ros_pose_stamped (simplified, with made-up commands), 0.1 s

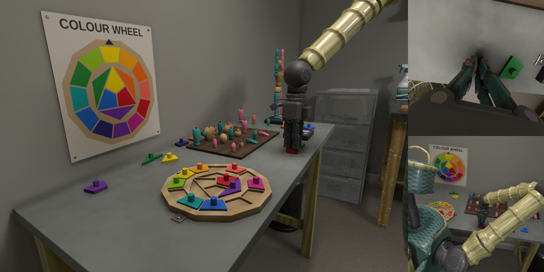R 553 -125 34, 0 0 -100, 21 -98 0, 8. Base. Camera 62 570 297, 80 -53 -27, -56 -83 -4
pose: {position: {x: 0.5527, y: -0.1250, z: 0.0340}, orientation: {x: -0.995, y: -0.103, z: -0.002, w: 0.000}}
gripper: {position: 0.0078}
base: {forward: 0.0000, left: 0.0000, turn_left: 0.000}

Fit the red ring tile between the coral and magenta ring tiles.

pose: {position: {x: 0.5523, y: -0.1240, z: 0.0488}, orientation: {x: -0.994, y: -0.108, z: -0.002, w: 0.001}}
gripper: {position: 0.0000}
